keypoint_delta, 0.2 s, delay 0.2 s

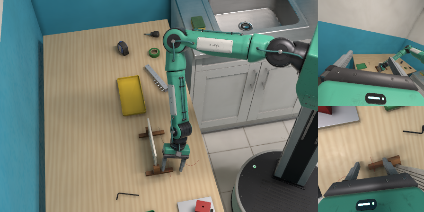R 32 1612 892, -18 91 -38, -97 -22 -7, 71. L 488 1031 509, -97 7 24, 23 -7 97, 110. Camera 1655, -1 79 61, 100 2 0

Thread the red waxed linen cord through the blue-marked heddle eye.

R496501499462491498540509503 L501500500500500501500500501
